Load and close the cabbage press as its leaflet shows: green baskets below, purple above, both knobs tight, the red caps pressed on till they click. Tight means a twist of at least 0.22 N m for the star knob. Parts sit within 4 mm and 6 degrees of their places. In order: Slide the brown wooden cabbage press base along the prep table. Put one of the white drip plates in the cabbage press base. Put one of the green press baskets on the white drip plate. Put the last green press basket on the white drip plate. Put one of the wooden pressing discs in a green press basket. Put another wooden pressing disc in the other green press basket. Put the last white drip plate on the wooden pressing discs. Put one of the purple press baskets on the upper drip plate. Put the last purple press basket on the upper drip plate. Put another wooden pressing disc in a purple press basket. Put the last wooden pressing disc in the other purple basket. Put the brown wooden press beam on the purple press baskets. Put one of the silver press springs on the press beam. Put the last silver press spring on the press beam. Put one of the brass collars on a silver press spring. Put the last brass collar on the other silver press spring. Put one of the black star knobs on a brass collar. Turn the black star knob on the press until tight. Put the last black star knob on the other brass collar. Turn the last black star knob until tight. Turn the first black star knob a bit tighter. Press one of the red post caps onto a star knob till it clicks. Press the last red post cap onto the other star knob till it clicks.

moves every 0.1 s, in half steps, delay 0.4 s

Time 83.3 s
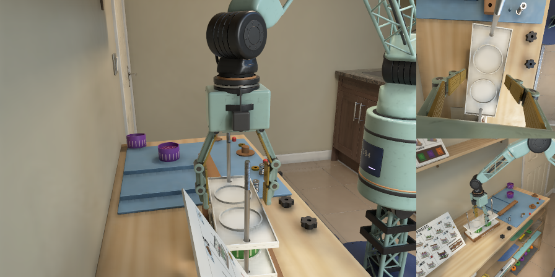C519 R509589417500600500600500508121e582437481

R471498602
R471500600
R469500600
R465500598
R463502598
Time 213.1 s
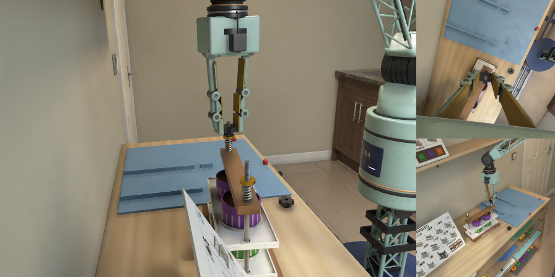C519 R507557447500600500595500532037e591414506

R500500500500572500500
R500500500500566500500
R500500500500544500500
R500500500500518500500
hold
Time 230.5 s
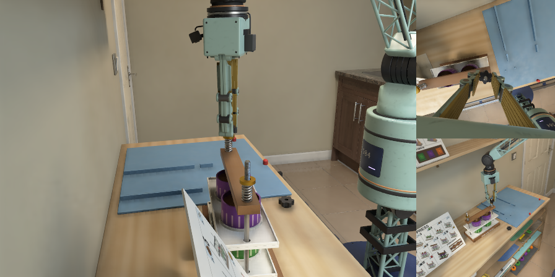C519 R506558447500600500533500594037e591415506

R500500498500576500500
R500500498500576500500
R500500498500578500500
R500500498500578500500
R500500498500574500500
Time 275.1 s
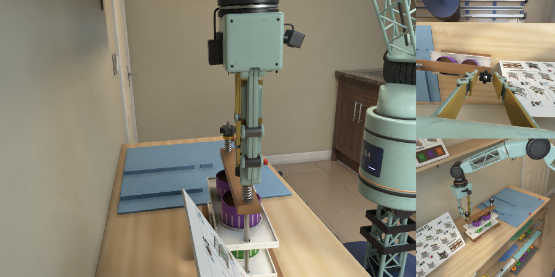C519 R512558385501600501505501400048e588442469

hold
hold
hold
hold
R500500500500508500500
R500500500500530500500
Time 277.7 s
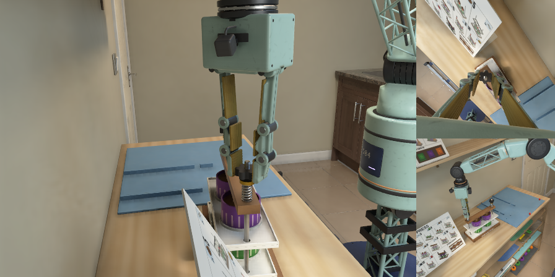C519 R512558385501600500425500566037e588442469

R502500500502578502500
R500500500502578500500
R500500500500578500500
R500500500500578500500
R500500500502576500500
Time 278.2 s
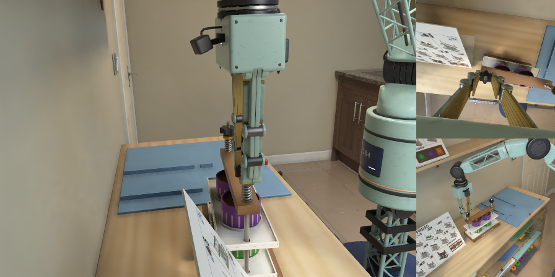C519 R512558385501600500491500600037e588442469

R500500500502576500500
R500500500502578500500
R500500500502578500500
R500500500502578500500
R500500500500578500500
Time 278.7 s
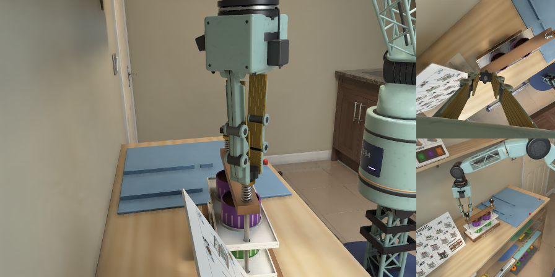C519 R512558385501600500562499578037e588442469

R500500500500578500500
R500500500502576500500
R500500500502572500500
R502500500500564500500
R502500500500538502500
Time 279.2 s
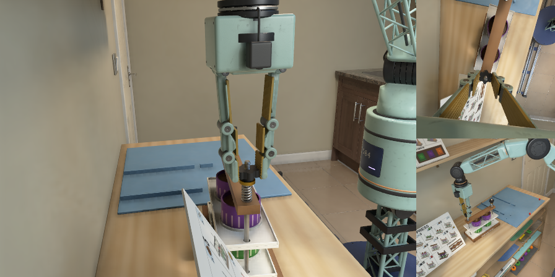C519 R512558385501600500599499513037e588442469

hold
hold
R500500500500500500515
R500500500500500500511
hold
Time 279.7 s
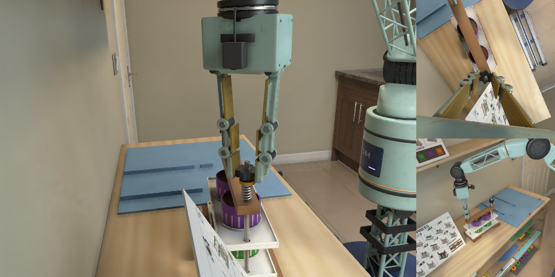C519 R512558385501600500589500455037e588442469

hold
hold
hold
R500500500500496500500
R500500500500476500500
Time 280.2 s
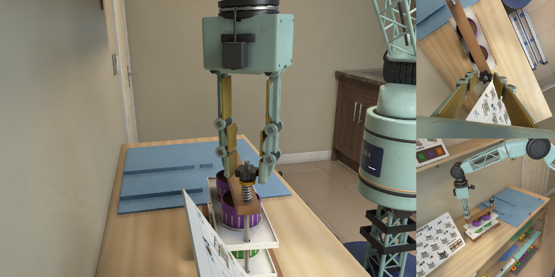C519 R512558385500600500589500454048e588442469

R500500500500450500500
R500500500500432500500
R500500500500424500500
R500500500500424500500
R500500500500422500500
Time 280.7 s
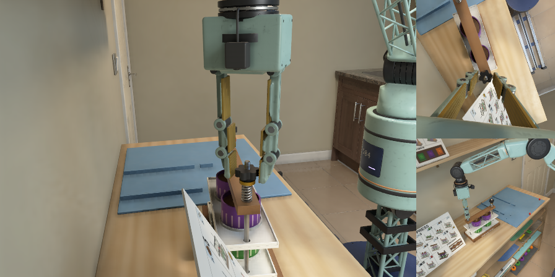C519 R512558385500600500594500467048e588442469

R500500500500422498500
R500500500500422498500
R500500500500422500500
R502498500500422500500
R500498500500424500500
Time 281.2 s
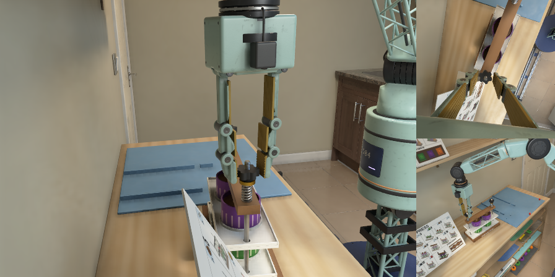C519 R512558385500600501592500539048e588442469

R498502500500424500500
R500500500500422500500
R500500500500422498500
R500500500500424498500
R500502500500424500500
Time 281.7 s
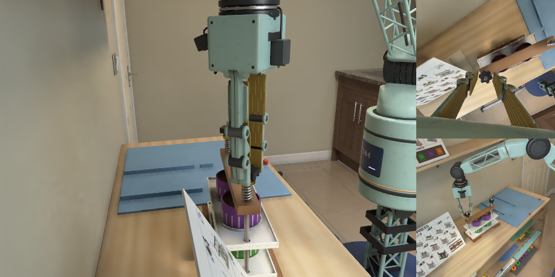C519 R512558385500600501540499592048e588442469

R502500500500422500500
R500498500500422500500
R498500500500424500500
R500500500498424498500
R500500500500422498500
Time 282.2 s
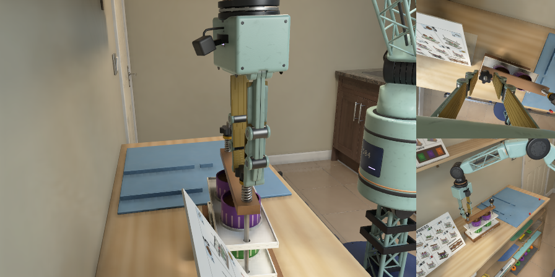C519 R512558385500600501466499594048e588442469

R500500500500422500500
R502500498500422500500
R500500500500422500500
R500500500500422500500
R500500500500424500500
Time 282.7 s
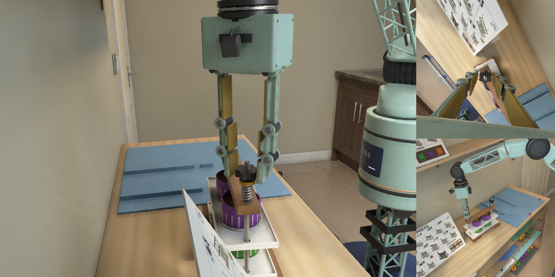C519 R512558385501600501410500544048e588442469

R500500500498422500500
R500502500500422498500
R500498502500424498500
R500500500500422500500
R500500500500422500500
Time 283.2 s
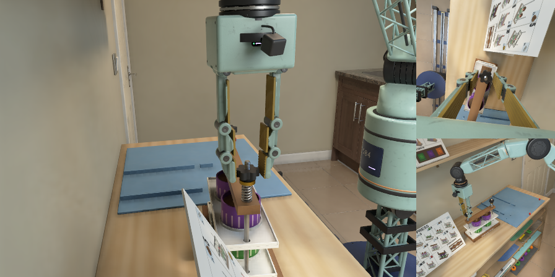C519 R512558385500600501404500470048e588442469

R500500498500424500500
R500500500500424500500
R500498502498428500500
R500500500498434498500
R500502500500456498500
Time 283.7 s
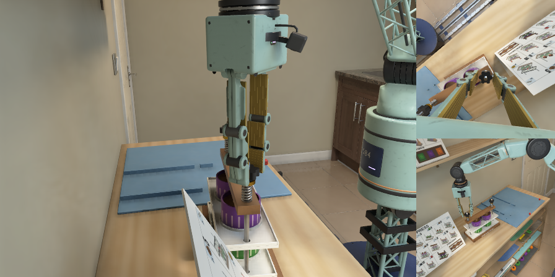C519 R512558385500600501451501413048e588442469

R500502498500484500500
R500498500
hold
R500500500500500500500
R500500500500500500483
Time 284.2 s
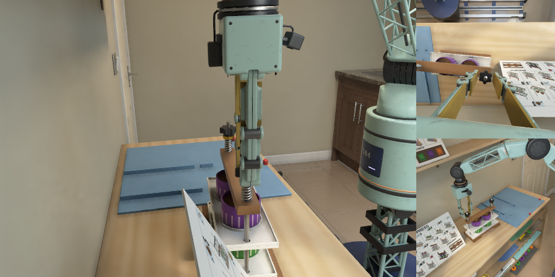C519 R512558385501600501505501400048e588442469

hold
hold
hold
hold
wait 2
R500500500500520500500
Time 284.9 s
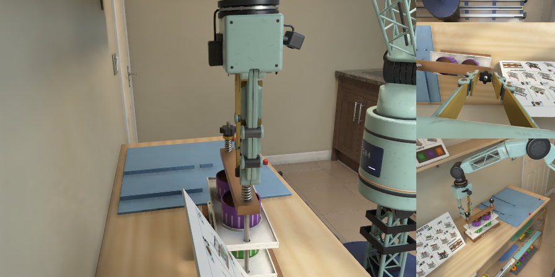C519 R512558385501600501505500400038e588442469

R500500500500546500500
R500500500500564500500
R500500500500574500500
R500500500502580500500
R500500500502580500500
R500500500502580500500
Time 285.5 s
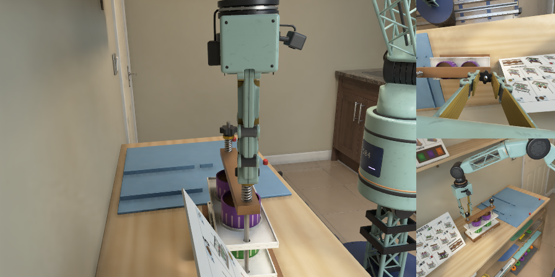C519 R512558385501600500488501401037e588442469

R500500500502580500500
R500500500502580500500
R500500500502578500500
R500500500502580500500
R500500500502580500500
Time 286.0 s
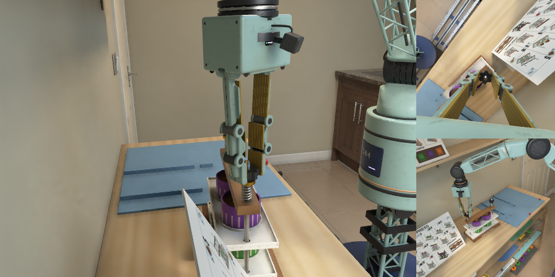C519 R512558385501600500423501436037e588442469

R500500500502580500500
R502500500500580500500
R502500500500580500500
R502500500500580500500
R502500500502580500500
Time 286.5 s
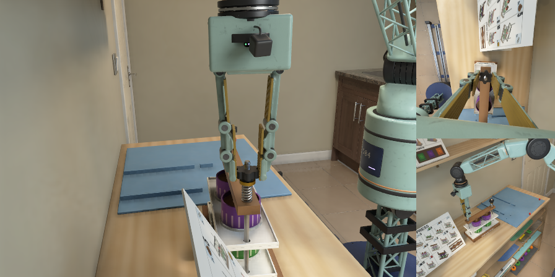C519 R512558385501600501400501508037e588442469

R502500500502580500500
R502500500502580500500
R502500500502574500500
R502500500502564500500
R502500500502538500500
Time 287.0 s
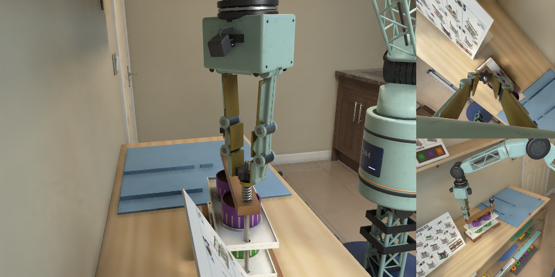C519 R512558385501600500435500576037e588442469

R502500500500514500504
R502500500500506500500
hold
hold
hold
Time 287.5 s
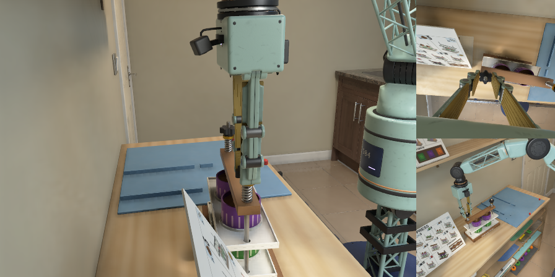C519 R512558385501600501488499599038e588442469

hold
R502500500500502500515
R502500500500502500512
R500498500
hold
hold
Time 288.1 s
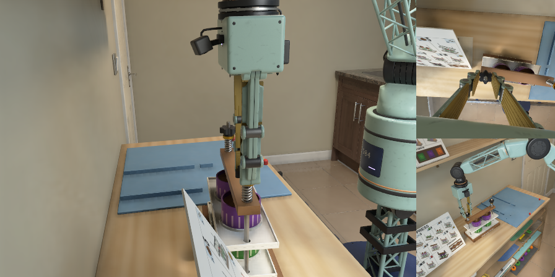C519 R512558385500600500490500599038e588442469

hold
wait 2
R500500500500466500500
R500500500500432500500
R500500500500422500500
R500496500500428500500
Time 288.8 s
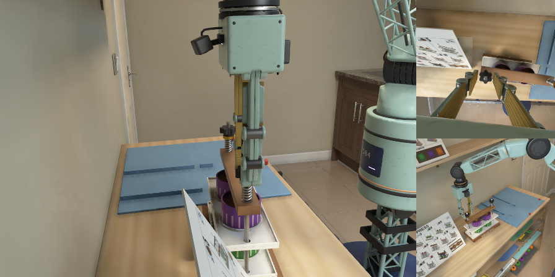C519 R512558385500600501491500600050e588442469

R500482500500456500500
R500464500
R500450504500498500500
R499446508500494498500
R498462522500486498500
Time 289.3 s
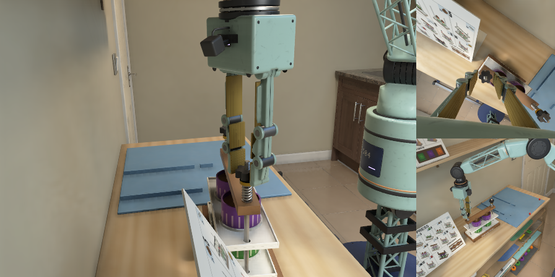C519 R512558385500600501440500580050e588442469

R497482538500478500500
R497492548500470500500
R496496552502466500500
R494496552502464498500
R496496554502464498500
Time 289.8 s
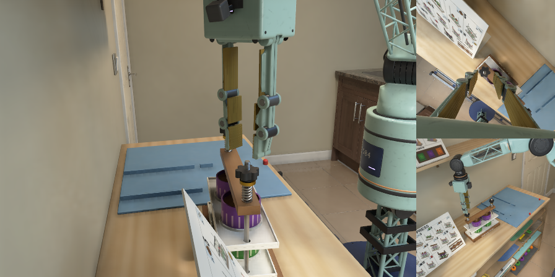C519 R512546387500600500431500572050e590437472

R494496554502466500500
R496496552500466500500
R496498552502466500500
R496498554502466500500
R496498552502466498500
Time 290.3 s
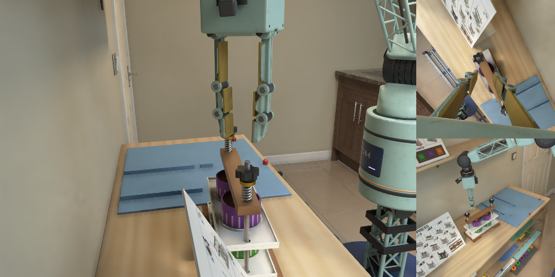C519 R511545402500600500411500546050e591429482

R496498552502466498500
R495500550502466500500
R496498552502466500500
R496498552502466500500
R494500552502466500500
